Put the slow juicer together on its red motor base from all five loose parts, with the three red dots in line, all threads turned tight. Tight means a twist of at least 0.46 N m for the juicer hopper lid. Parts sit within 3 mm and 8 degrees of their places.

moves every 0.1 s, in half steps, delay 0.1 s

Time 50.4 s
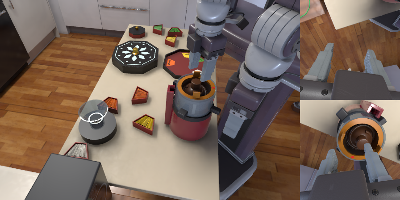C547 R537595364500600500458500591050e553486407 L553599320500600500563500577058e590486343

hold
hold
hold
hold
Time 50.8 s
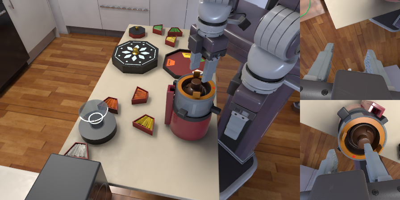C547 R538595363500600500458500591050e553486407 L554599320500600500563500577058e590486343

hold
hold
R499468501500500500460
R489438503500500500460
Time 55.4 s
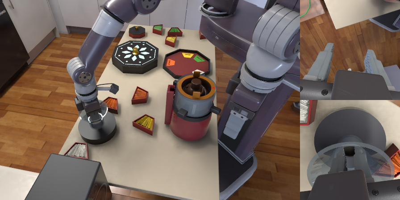C547 R452654369500600500459500591018e498553396 L554599320500600500563500577058e590486343

R500438500
R506428500500496500500
R524420504500484500500
R545418511501470499500
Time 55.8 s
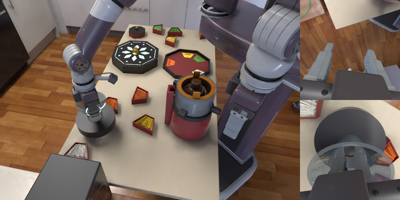C547 R453642369499600500456500590018e499543397 L554599320500600500563500577058e590486343

R558424515501464499500
R568432516500462500500
R571438516500462500500
R572440518501462499500
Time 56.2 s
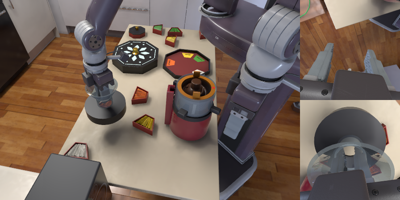C547 R465627372499600500434499575018e506523399 L554599320500600500563500577058e590486343

R572442518501462499500
R575442518500462497500
R575442518500462497500
R575444518501462499500
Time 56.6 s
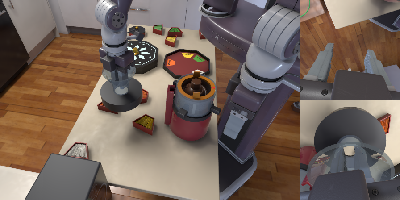C547 R480615375499600499416500554018e517507403 L554599320500600500563500577058e590486343

R575444518501462499500
R575444518501462499500
R575442518501462499500
R572446518500464497500
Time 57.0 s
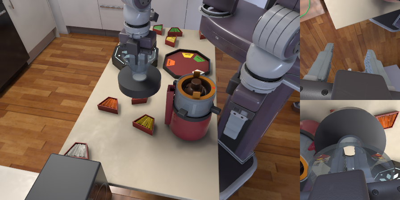C547 R496603379499600500404499529018e529495408 L554599320500600500563500577058e590486343

R558456515500470497500
R540468511501478499500
R521482504501488499500
hold
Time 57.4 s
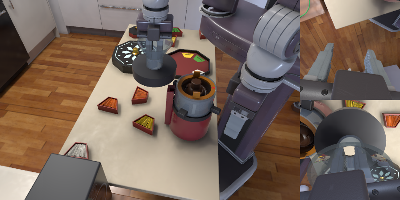C547 R507595382499600500400499510018e540487414 L554599320500600500563500577058e590486343

R501498501
hold
hold
R490498527 L497498528
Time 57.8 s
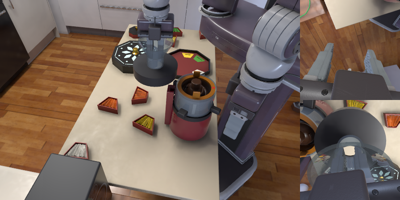C547 R507595382500600500400500509018e541487415 L554599320500600500563500577058e590486343

R476498553 L493498555500502500500
R468498572 L491498578500504500500
R464498582 L488498589500504500500
R461498585 L487498593
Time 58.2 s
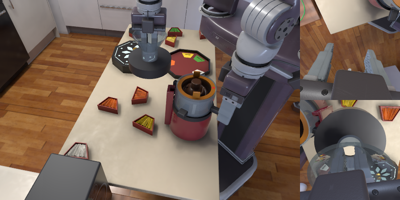C547 R501595393500600500400500509018e539486419 L552599332500600500565500576058e590485348

R463498581 L487500593501504501500
R469498565 L488500592503504500500
R481496548 L490498593503504500500
R490496527 L488498592503504500500
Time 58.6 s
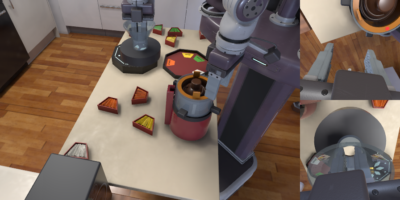C547 R494595408500600500400500510018e536486426 L548599351501600499566500575058e589485357

L490498588503504500500
R501498501 L492500568
L496500547501502501500
L499498524
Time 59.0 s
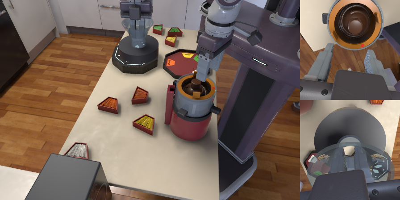C547 R493595411500600500400500509018e536486427 L545599368500600499568500573058e587485365

hold
hold
L503500500
hold
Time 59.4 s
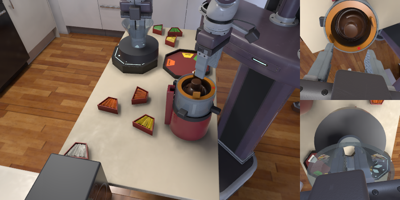C547 R493595410500600500400500509018e536486427 L545599369500600500568500573058e587485365

hold
hold
R503496497 L504500499
hold
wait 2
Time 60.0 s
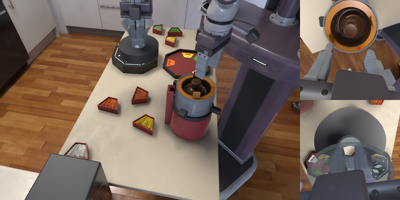C547 R493595410500600500400500509018e536486427 L545599369500600500568500573058e587486365

L494516506
L485534513
L482544516
L485548513
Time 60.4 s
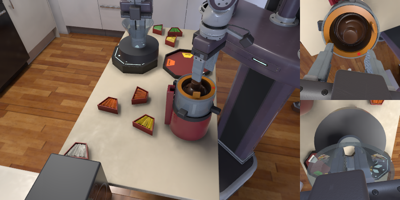C547 R493595410500600500400500509018e536486427 L543604371500600500568500573058e583488366

L493546507
L500542503
L503534500501500501500
L503524500501500501460
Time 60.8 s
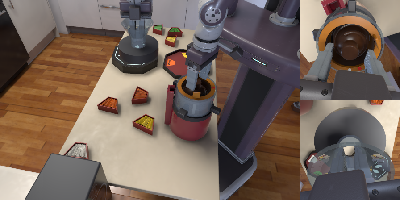C547 R493595410500600500400500509018e536486427 L541614372501600500568500573058e574494368

L503512500501500501460
L503504500500500500463
hold
hold
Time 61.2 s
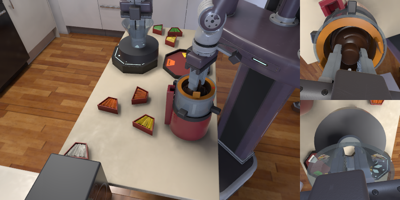C547 R493595410500600500400500509018e536485427 L541616372500600500568500573031e572496368

R503498500
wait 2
L503488500
L503472500
L503454500
L506446500
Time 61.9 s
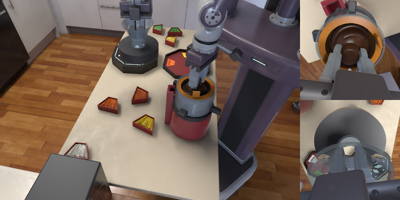C547 R493595410500600500400500509018e536486427 L541612372501600500568499573031e574494368

L506434500
L501424499
L500418497
L496420493
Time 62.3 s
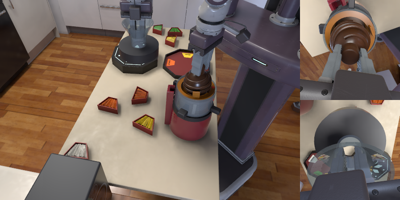C547 R493595410500600500400500509018e536486427 L541598372501600500568500573031e583487367

L474442472
L449466447
L433488431
L426500424
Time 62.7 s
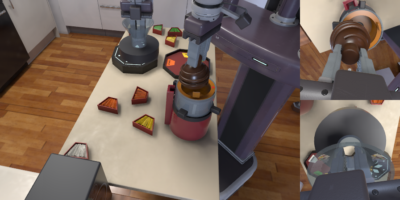C547 R493595410500600500400500509018e536485427 L532588363501600501569499573031e585486362

L424506423
L426508424
L430518426
L434532430
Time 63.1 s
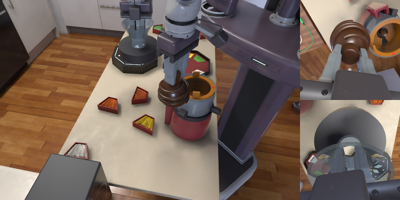C547 R493595410500600500400500509018e536485427 L518590349501600501568498573031e575491357

L443558441
L457580455
L476594473
L489600486
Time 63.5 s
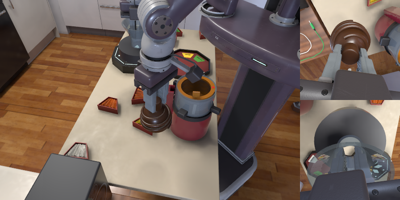C547 R493595410500600500400500509018e536485427 L507604337501600501568499573031e562503350

L497604494
L500606500
L501606501
L503604500
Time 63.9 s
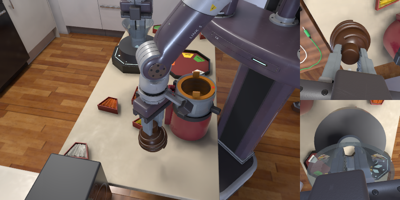C547 R493595410500600500400500509018e536485427 L506626336501600500568499573031e553517347

L503590500
L503574500
L501554501
L503538500
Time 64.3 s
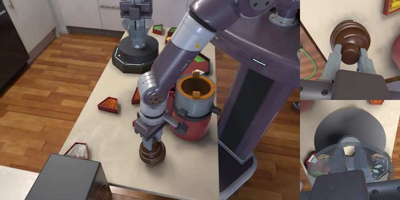C547 R493595410500600500400500509018e536485427 L506646336501600500568499573031e547533346

L503518500
hold
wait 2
L503498500
L503502500
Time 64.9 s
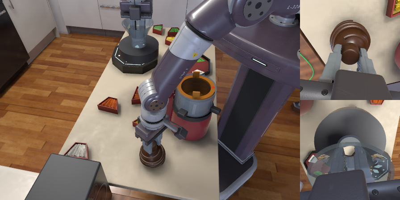C547 R493595410500600500400500509018e536485427 L506649336500600500568499573031e546535345

L503506500
L501510501
L501510501
L501508499499500501519
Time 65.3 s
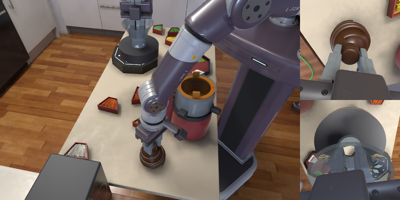C547 R493595410500600500400500509018e536485427 L506651336501600500568499573031e546537345

L503506500
hold
hold
hold
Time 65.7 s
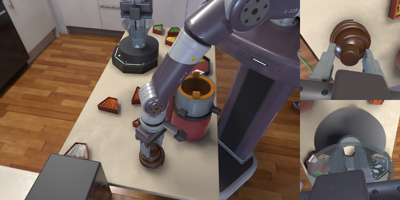C547 R493595410500600500400500509018e536485427 L506652336500600500568500573050e546538345

hold
hold
L503496500
L503484500
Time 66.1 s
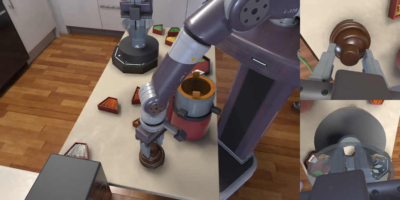C547 R493595410500600500400500509018e536485427 L506652336500600500568500573050e546538346

L503466500
L503438500500502500500
L509412503500506500500
L516394510500508500500
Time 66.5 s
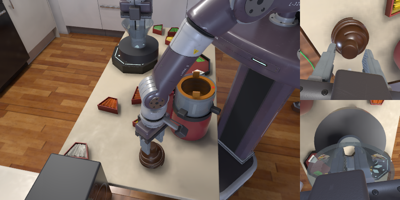C547 R493595410500600500400500509018e536485427 L506645336500600500569500573050e547532346

L526392520501510499500
L538398529501512499504
L553406541501514499500
L564420552501516499500
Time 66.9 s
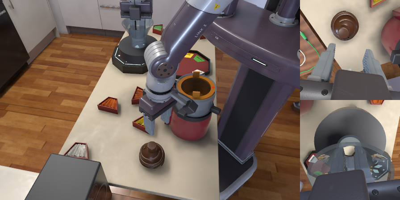C547 R493595410500600500400500509018e536485427 L510623340499600500574500567054e556513349

L574432559501516499500
L581444563500516497500
L584450566500516497500
L584456569501518499500
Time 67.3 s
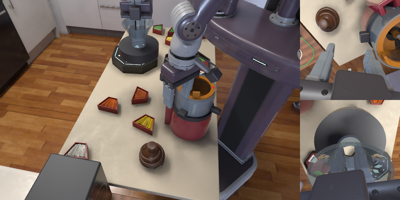C547 R493595410500600500400500509018e536485427 L525608352499600500581501558054e570497357

L585464567501518499500
L571482556501516499500e545470525
Re496498499 L550506538501512499500e514486517
L526516520501508499500
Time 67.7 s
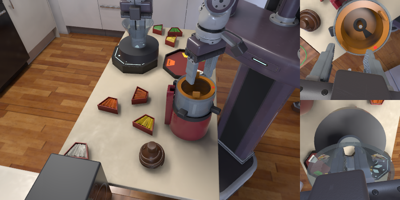C547 R493595410500600500400500509018e535485427 L541601366499600500588501548054e583488364

hold
hold
hold
hold
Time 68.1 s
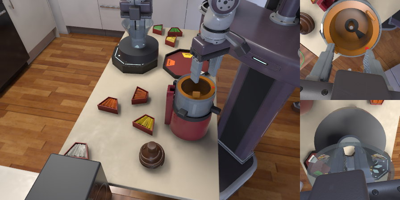C547 R493595410500600500400500509018e535485427 L544603368500600500589500545054e583488365

Re511510506 L496516513e493520507
L489534526
L489546523
L494550511500500500500
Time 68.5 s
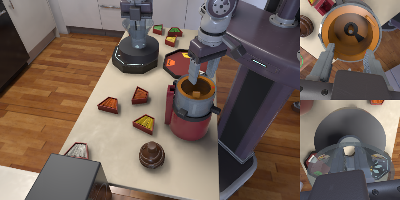C547 R493595410500600500400500509018e537487427 L542607371500600500589500545054e580491367

L499554504
L501550501
L503538500
L506526500501500501523
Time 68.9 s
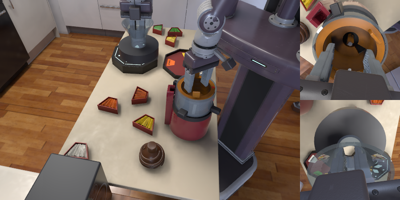C547 R493595410500600500400500509018e537486427 L541618372501600500589500545054e572498369

L503514500
hold
L503504500
hold
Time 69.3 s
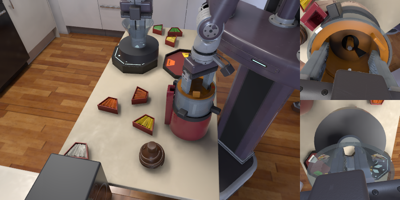C547 R493595410500600500400500509018e537486427 L541622372500600500589500545073e569500369

hold
L503490500
L503474500
L501454499
L503440500
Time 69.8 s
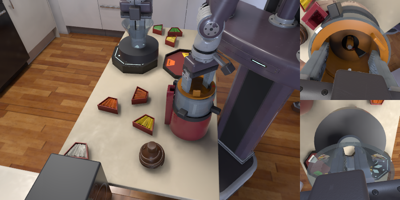C547 R493595410500600500400500509018e537487427 L541620372500600500589500545073e571499369

L506432500
L503426497
L501426487
L500432469
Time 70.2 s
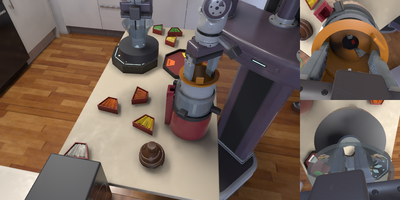C547 R493595410500600500400500509018e537486427 L541606372500600501589500545073e581491367

L497456438
L495484408499500499500
L493498393
L492504388
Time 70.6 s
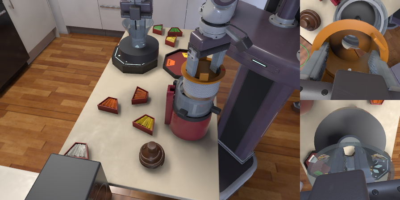C547 R493595410500600500400500509018e537486427 L541597360500600501589499545073e587487361

L493506390
L493514395
L495538411
L498566428
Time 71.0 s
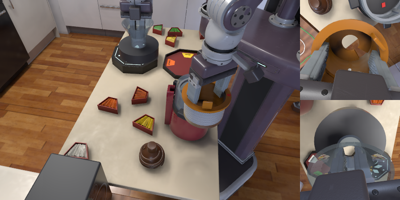C547 R493595410500600500400500509018e537486427 L539598337500600501589499545073e583489351

L498590453
L498602476
L503606491
L503606497
